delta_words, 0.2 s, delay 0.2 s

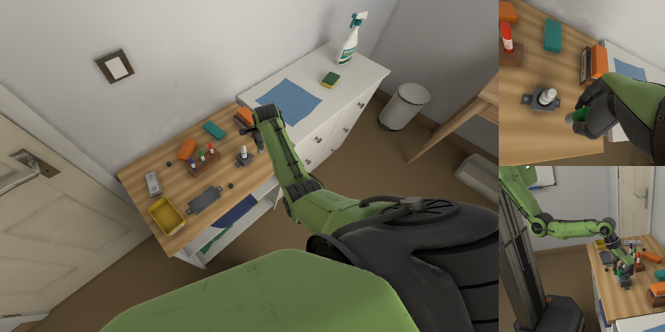R 43 705 507, 15 96 -23, -22 26 94, 18, tips 15 30 123, 24 64 125, 6 63 124, -10 43 55. Camera 814, 0 87 50, 100 0 0

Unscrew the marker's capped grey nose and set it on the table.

R right 8 down 47 away 1 cw 2 tipleft 1 close 15t502511498i499494498m500494497r500499501
